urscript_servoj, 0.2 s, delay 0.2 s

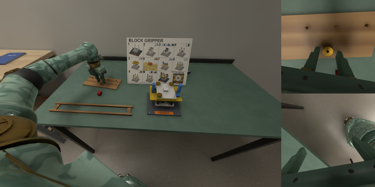R joints 111 78 -74 125 158 -138 15, 387 -350 198, 1 0 -100, -100 5 -1, 110. L joints 71 70 -55 79 116 -114 -136, 507 528 36, 0 0 -100, 3 -100 0, 39. Torso joints 231. Base. Head 29 46. Camera 184 39 446, 61 33 -72, 48 -88 0
servoj([1.9301, 1.3615, -1.2925, 2.1898, 2.7497, -2.4024, 0.2644]) # right
rq_move(0) # right
servoj([1.2387, 1.2228, -0.9563, 1.3772, 2.0319, -1.9834, -2.3653]) # left
rq_move(165) # left
set_torso([0.231])
set_base([0.000, 0.000, 0.0000])
set_head([0.4990, 0.7992])

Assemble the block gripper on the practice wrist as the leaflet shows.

servoj([1.2114, 1.2163, -0.9552, 1.3704, 2.0056, -1.9450, -2.3869]) # left
rq_move(255) # left
set_head([0.4976, 0.8001])
